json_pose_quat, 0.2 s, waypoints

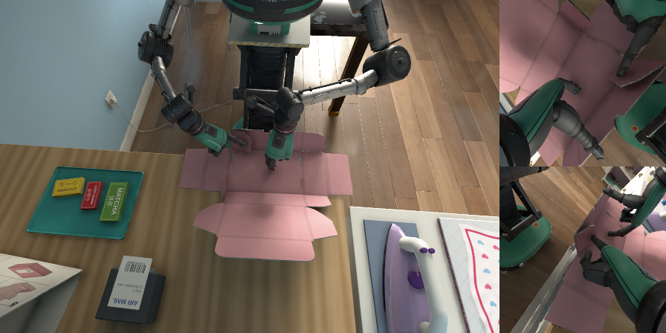R 424 -151 836, 1 -21 -98, -6 98 -21, 0, tips 31 83 87, 31 147 93, 6 41 64, -10 38 59, -24 37 54. L 412 56 844, -45 14 -88, -84 26 47, 96, tips 17 31 114, 17 -105 123, 4 -104 126, -10 -38 59, -26 -36 54. Base. Camera 861 28 1551, -47 -6 -88, -10 99 -2
{"right": {"position": [0.424, -0.151, 0.836], "rotation": [0.004, -0.030, 0.994, -0.104], "gripper": 0.000, "thumb": [0.031, 0.083, 0.087], "index": [0.031, 0.147, 0.093], "middle": [0.006, 0.041, 0.064], "ring": [-0.010, 0.038, 0.059], "little": [-0.024, 0.037, 0.054]}, "left": {"position": [0.412, 0.056, 0.844], "rotation": [0.143, 0.576, -0.781, -0.193], "gripper": 0.096, "thumb": [0.017, 0.031, 0.114], "index": [0.017, -0.105, 0.123], "middle": [0.004, -0.104, 0.126], "ring": [-0.010, -0.038, 0.059], "little": [-0.026, -0.036, 0.054]}, "base": [0.000, 0.000, 0.000]}

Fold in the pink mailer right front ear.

{"right": {"position": [0.414, -0.146, 0.828], "rotation": [0.004, -0.031, 0.994, -0.106], "index": [0.030, 0.152, 0.085], "middle": [0.006, 0.040, 0.064], "ring": [-0.010, 0.037, 0.059], "little": [-0.024, 0.037, 0.055]}, "left": {"position": [0.407, 0.059, 0.835], "rotation": [0.158, 0.573, -0.776, -0.211], "thumb": [0.017, 0.032, 0.114], "index": [0.016, -0.106, 0.123], "middle": [0.003, -0.116, 0.124], "ring": [-0.010, -0.037, 0.059], "little": [-0.026, -0.036, 0.055]}}
